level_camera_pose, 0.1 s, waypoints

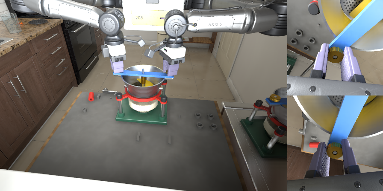R -105 327 609, 0 100 1, 37 0 -93, 25. L 102 326 585, 0 100 0, -38 0 93, 25. Base. Camera 549, 0 61 79, 100 0 0
R474582402500600501537500407025 L525582396500600500462500593025 B500500500

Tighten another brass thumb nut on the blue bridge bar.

R475582402501600501539501408037 L525581396500600501461499592037
